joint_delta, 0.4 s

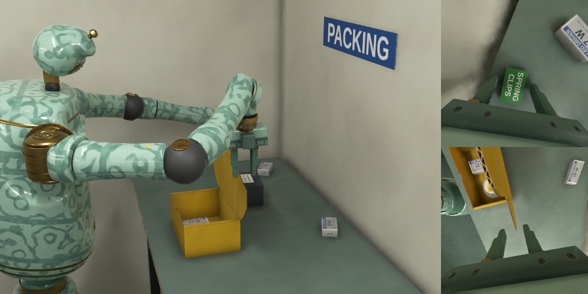R joints 100 33 -72 87 140 -134 13, 543 -171 257, 1 4 -100, 100 1 1, 36. L joints 81 46 -85 40 98 -63 23, 651 532 23, 35 13 -93, 17 -98 -8, 68. Torso joints 287. Base. Camera 187 -1496 782, 21 93 -32, 97 -22 -2

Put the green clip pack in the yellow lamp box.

L494495502491499507494500 B500500500
